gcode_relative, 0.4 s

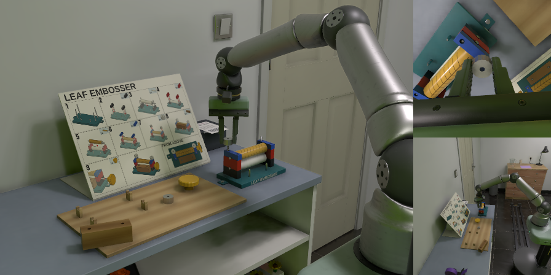R 653 -153 123, 0 0 -100, 67 74 0, 25. Base. Camera -312 778 576, 71 -63 -32, -66 -75 0

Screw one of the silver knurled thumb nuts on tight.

G91 G1 X0.1 Y-1.5 Z-3.3 A0.0 B0.0 C0.5 S0.0
